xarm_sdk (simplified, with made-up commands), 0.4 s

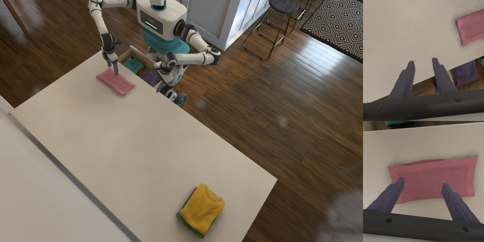R 504 -46 896, 5 1 -100, 23 97 2, 85. L 486 340 1016, 19 -23 -95, -22 -96 19, 40. Base. Camera 1099 901 2128, -42 -23 -88, -62 78 9
right.set_servo_cartesian([504.0, -46.1, 896.4, 178.6, 2.8, 166.7])
right.set_gripper_position(568)
left.set_servo_cartesian([485.9, 340.1, 1016.1, 168.7, -13.2, -10.1])
left.set_gripper_position(264)
base.move(0.0, 0.0, 0.0)

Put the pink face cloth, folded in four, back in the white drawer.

right.set_servo_cartesian([509.3, -20.9, 883.9, 180.1, 0.6, 177.6])
left.set_servo_cartesian([485.7, 358.3, 1027.7, 175.9, -13.1, -24.5])
